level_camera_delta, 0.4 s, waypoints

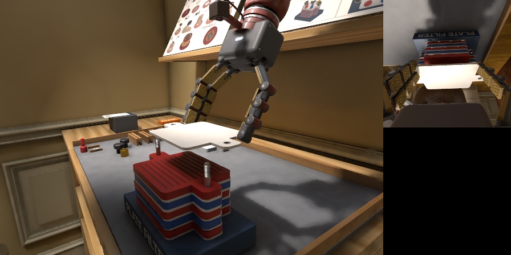R 35 91 371, -43 86 -27, 53 0 -85, 119. Camera 252, -1 23 97, 100 4 0

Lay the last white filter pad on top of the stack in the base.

R499509500500500500496
